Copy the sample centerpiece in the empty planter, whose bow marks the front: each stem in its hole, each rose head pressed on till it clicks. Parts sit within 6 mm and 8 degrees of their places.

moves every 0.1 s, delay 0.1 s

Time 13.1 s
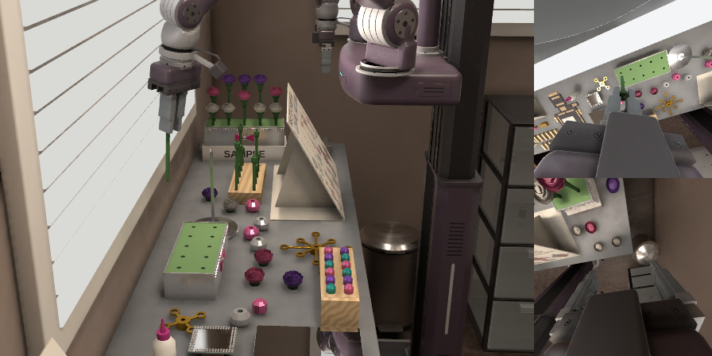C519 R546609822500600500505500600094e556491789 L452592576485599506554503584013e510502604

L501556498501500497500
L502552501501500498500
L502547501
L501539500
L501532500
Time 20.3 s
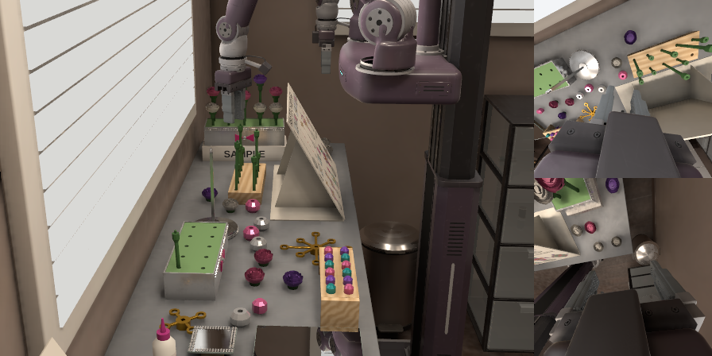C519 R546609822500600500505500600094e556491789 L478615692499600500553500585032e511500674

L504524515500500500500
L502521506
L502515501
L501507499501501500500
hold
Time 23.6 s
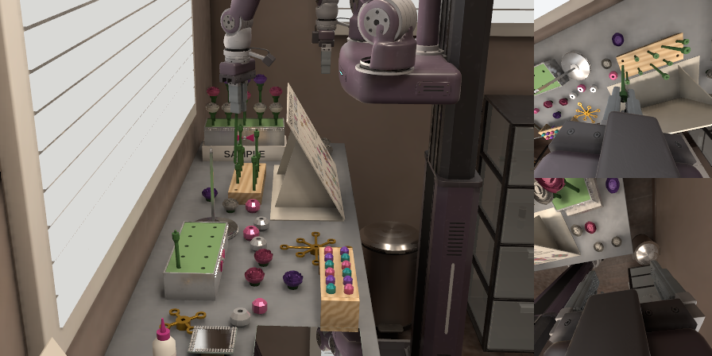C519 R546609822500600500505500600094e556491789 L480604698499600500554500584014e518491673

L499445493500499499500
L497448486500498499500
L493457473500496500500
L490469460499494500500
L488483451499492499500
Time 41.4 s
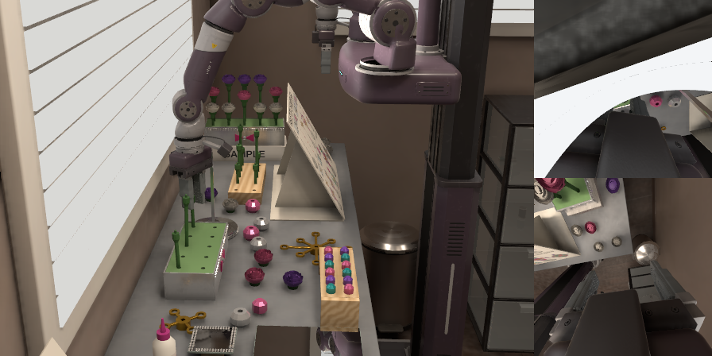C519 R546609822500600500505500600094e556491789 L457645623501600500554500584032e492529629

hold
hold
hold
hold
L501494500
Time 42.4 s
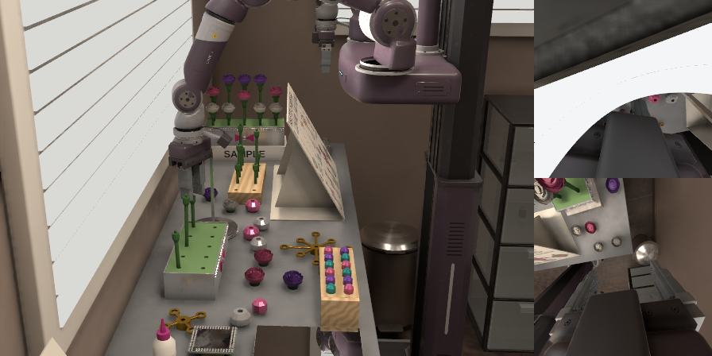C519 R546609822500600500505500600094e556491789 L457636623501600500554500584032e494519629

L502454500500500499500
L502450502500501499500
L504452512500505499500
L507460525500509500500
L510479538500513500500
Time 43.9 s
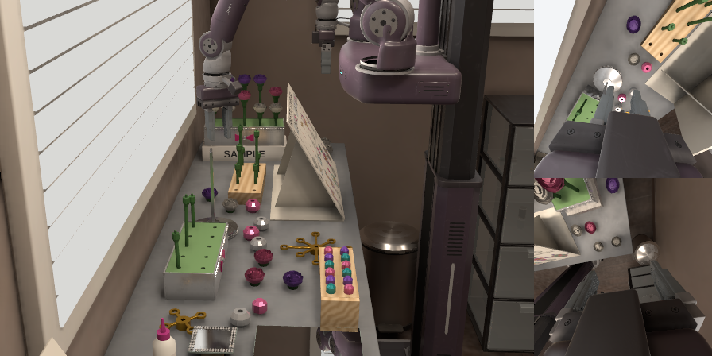C519 R546609822500600500505500600094e556491789 L470622677501600499594500534032e505507666

L513516549501518500500
L513516548502517501500
L513518546502516501500
L511522538501514500500
L509527529501510500500
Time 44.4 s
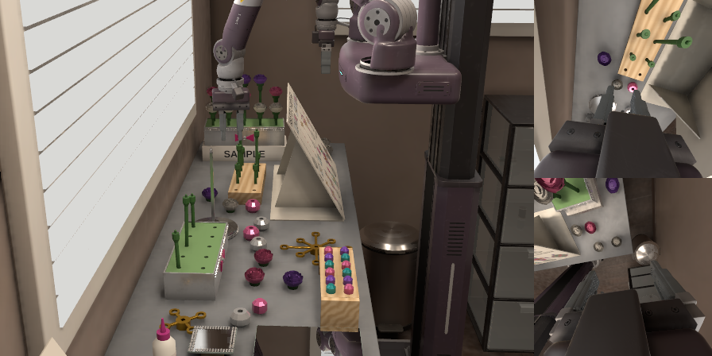C519 R546609822500600500505500600094e556491789 L476631703500600499600500504032e508517682

L506528517501506500500
L503525509501504501500
L501519503
L501513501
L501506500501500500500
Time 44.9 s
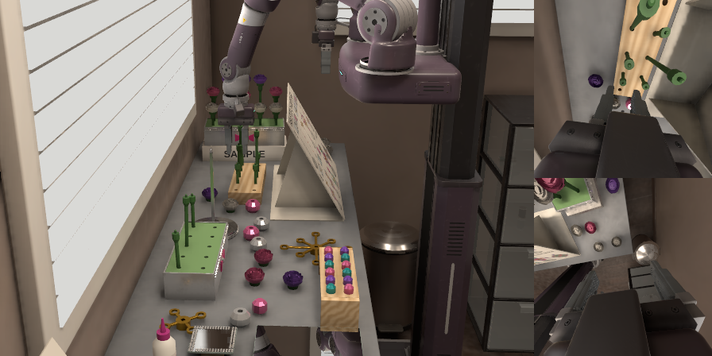C519 R546609822500600500505500600094e556491789 L478644710500600499600500496032e507528687

hold
hold
hold
hold
L501506499
L501514498
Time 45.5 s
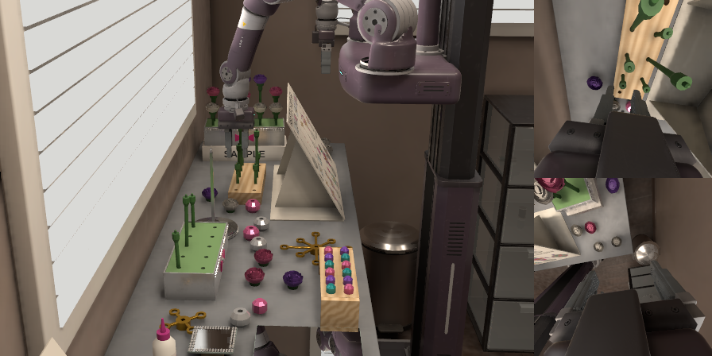C519 R546609822500600500505500600094e556491789 L478645710500600500600500496032e507529687

L500519498
L500520498
L500518499
L501514499
L501507499
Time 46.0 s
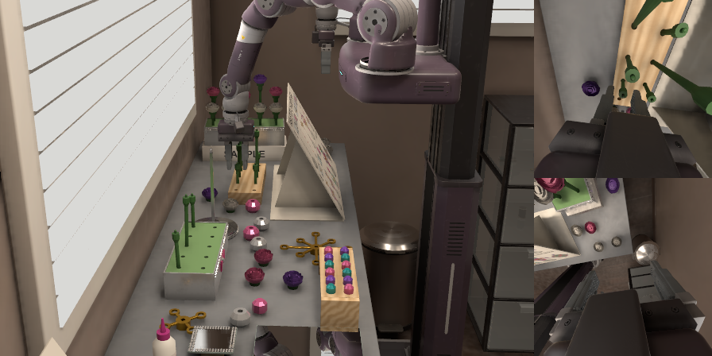C519 R546609822500600500505500600094e556491789 L478655709500600500600500496032e506538688

hold
hold
L501499499500500500468
hold
hold
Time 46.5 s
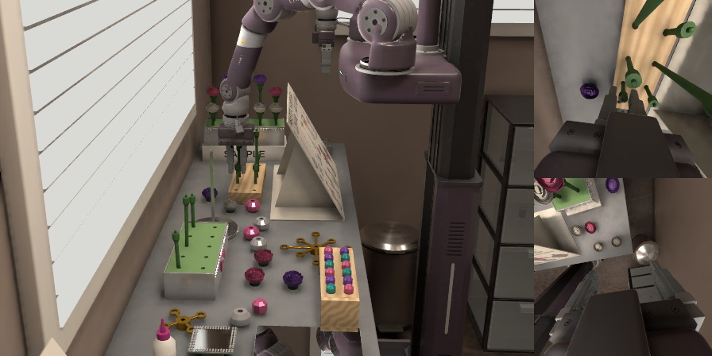C519 R546609822500600500505500600094e556491789 L478657709500600500600500496014e506539688

hold
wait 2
L501493499
L501485499
Re500501500 L501475499e500476501
L501467499
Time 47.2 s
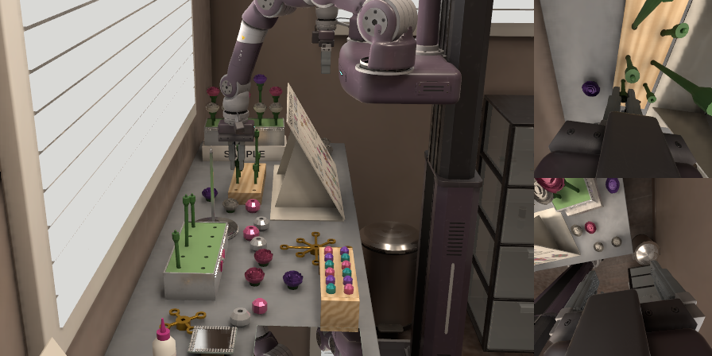C519 R546609822500600500505500600094e556491789 L478651709500600500600500496013e506533688

L501460499500500500500
L501455499
L500450498
L500446496500498499500
L499445487500494499500
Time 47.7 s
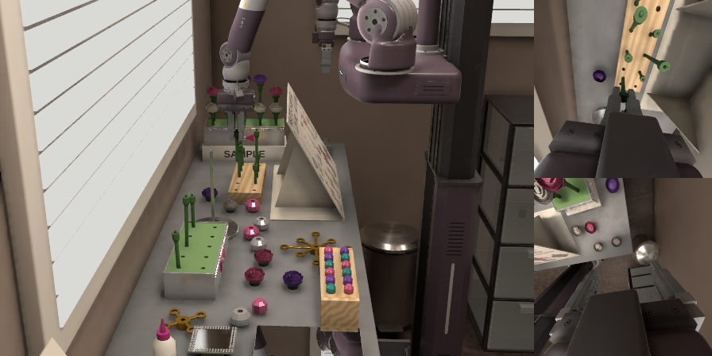C519 R546609822500600500505500600094e556491789 L478627709499600501600501497013e510512684

L498449477499490499500
L497462467499486499500
L496474459499482500500
L496483456499480500500
L496487455499480499500
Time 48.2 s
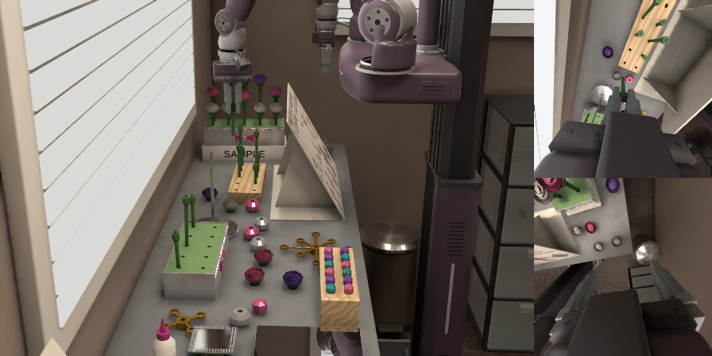C519 R546609822500600500505500600094e556491789 L476609692499600501597500523013e513496671

L496488456499480499500
L496489456499480500500
L496489455499480500500
L496489455500480500500
L496489456500480500500
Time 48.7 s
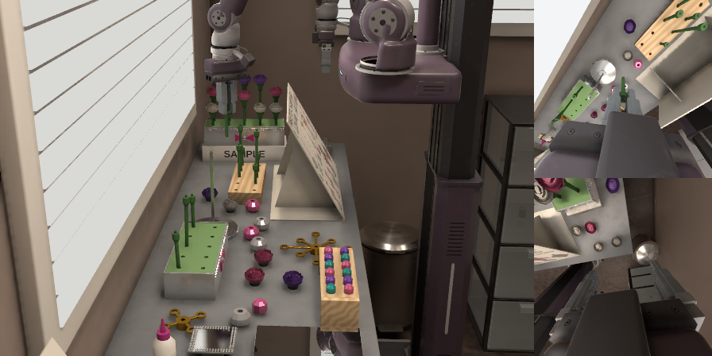C519 R546609822500600500505500600094e556491789 L474603669500600501583499556013e513490657

L496489456499480500500
L495488456499480500500
L495489456499480500500
L496489456499480500500
L496489455499480500500
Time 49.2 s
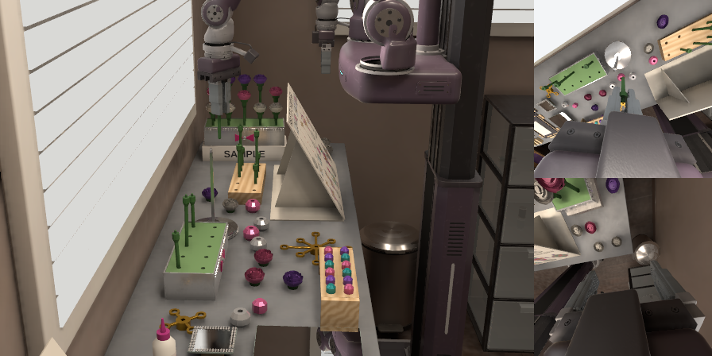C519 R546609822500600500505500600094e556491789 L471597647500600501557499582013e515486644

L496489455499480500500
L495489455499480500500
L495489455499479500500
L495492455499480500500
L496503456499481500500
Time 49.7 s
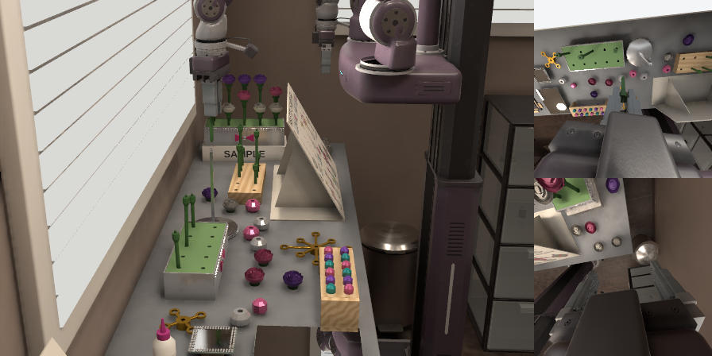C519 R546609822500600500505500600094e556491789 L469592624500600501524499597013e516485632

L496517459499482500500
L498535471500487500500
L499549484500492500500
L500556493
L500556497
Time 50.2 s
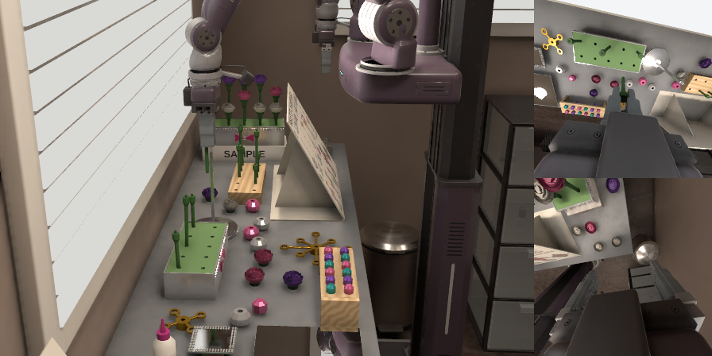C519 R546609822500600500505500600094e556491789 L467611611501600501504499600013e507498623

L501552499499500501500
L502547500
L502539500
L501532500
L501523499
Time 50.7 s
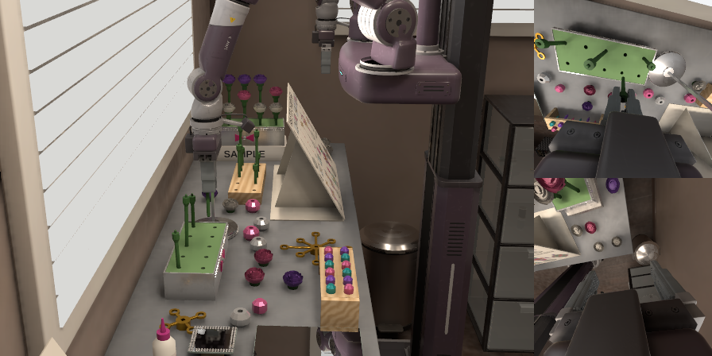C519 R546609822500600500505500600094e556491789 L467634611501600500504500600013e498515621

L501515499
L501508499
L501502500
hold
hold
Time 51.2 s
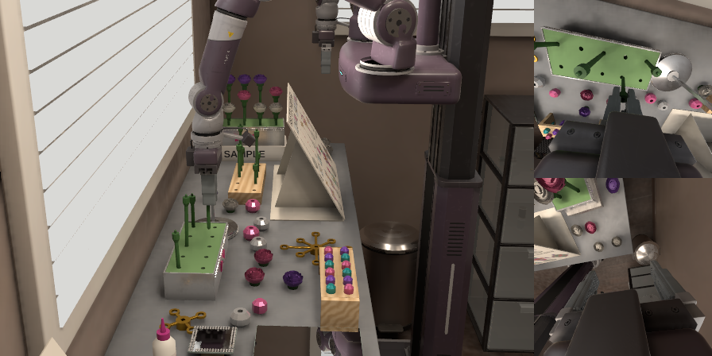C519 R546609822500600500505500600094e556491789 L468638611500600500504500600013e497519620

hold
L504503498
L507506497
L506506497
L503505499
L502505500
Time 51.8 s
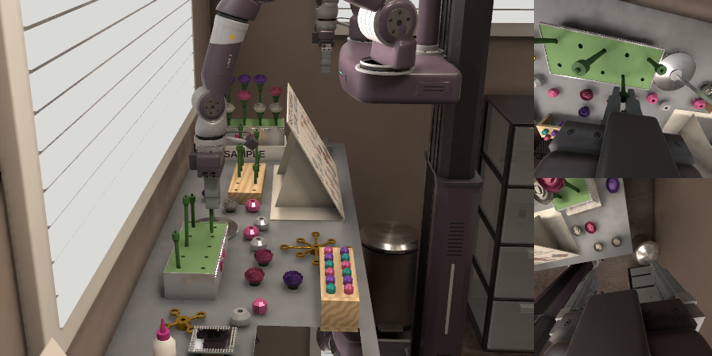C519 R546609822500600500505500600094e556491789 L469641611500600500504500600013e497521619

L501506500
L501507499
L501508499
L501505499
hold
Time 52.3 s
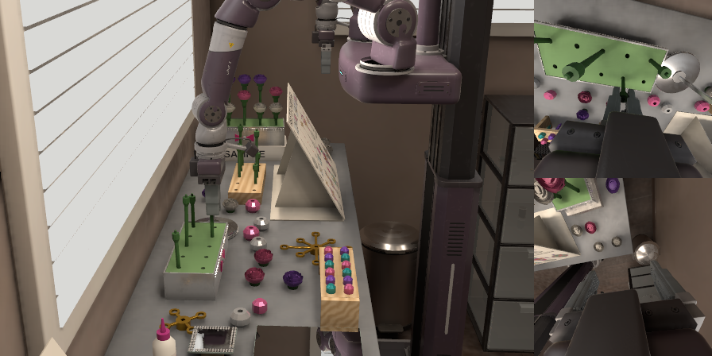C519 R546609822500600500505500600094e556491789 L469645611500600500504500600013e496524619

hold
L501506500500500501500
L502514500
L502520500
L501521499
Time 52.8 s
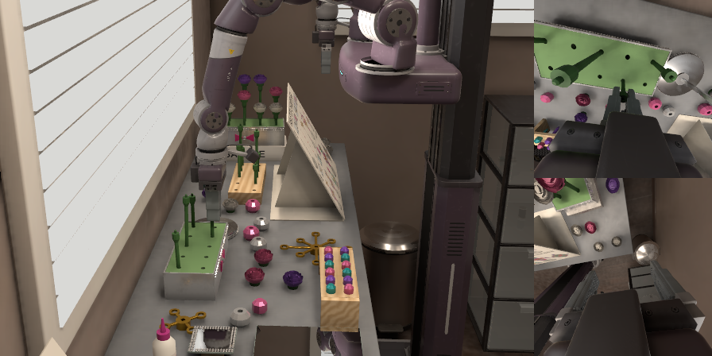C519 R546609822500600500505500600094e556491789 L470650611500600500504500600014e495528619

L501517499
L501510500500500501518
L501504500
hold
hold
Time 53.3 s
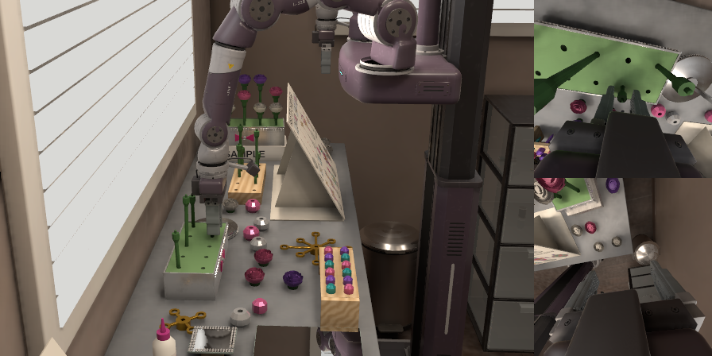C519 R546609822500600500505500600094e556491789 L470655611499600500504500600031e495533618

hold
hold
hold
hold
L501494499
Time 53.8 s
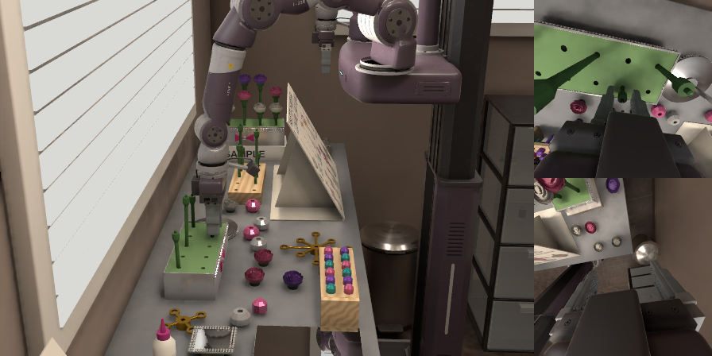C519 R546609822500600500505500600094e556491789 L469655611499600500504500600031e495533618

L501488499
L501481500
L502476502
L504474511501503500500
L506476523501507500500
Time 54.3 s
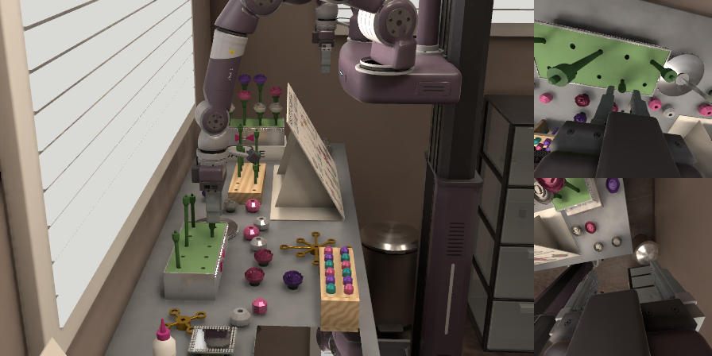C519 R546609822500600500505500600094e556491789 L470646612498600500506500600031e496524620

L509481537500511499500
L511486548500513499500
L512489552500514500500
L513490553500515500500
L513489552501515499500
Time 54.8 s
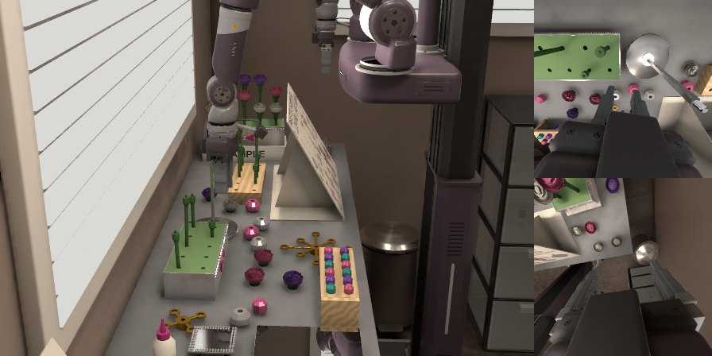C519 R546609822500600500505500600094e556491789 L475638637499600499529501596031e497515638

L513489552501515499500
L513489553501515500500
L513490553501515500500
L512489553501514499500
L512489552501514499500
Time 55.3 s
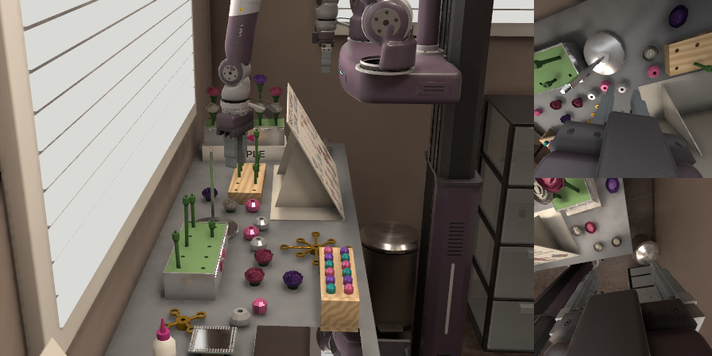C519 R546609822500600500505500600094e556491789 L481632665499600499553501585031e503509659

L512489552501515500500
L512490552501515500500
L512490553501515499500
L512490553501514499500
L513490553501514499500
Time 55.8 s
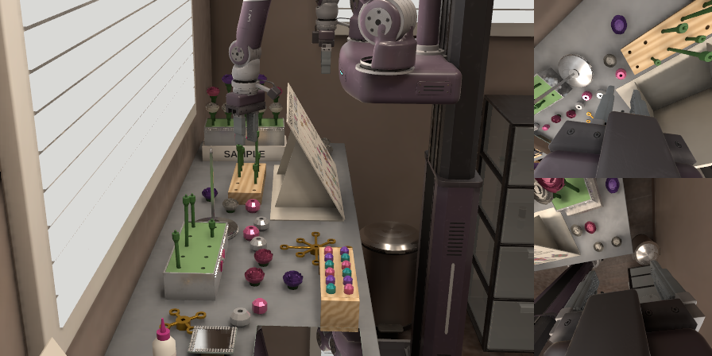C519 R546609822500600500505500600094e556491789 L486627693500600499573501568031e511507677

L512489552501514500500
L511490547501514500500
L510492542501512500500
L508495535501510499500
L506499527501508499500
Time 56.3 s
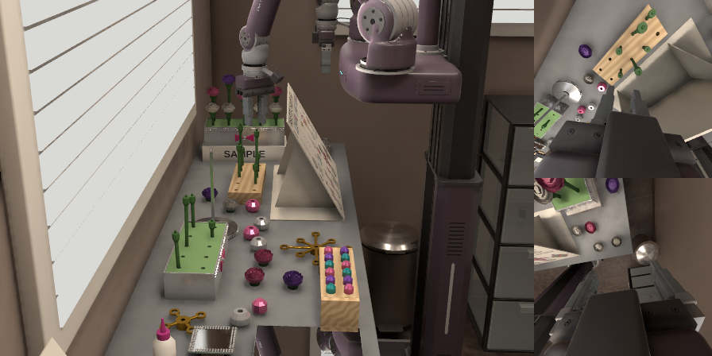C519 R546609822500600500505500600094e556491788 L491623717500600500587500550031e519508689

L504505516
L502508506501502500500
L501506501
hold
hold
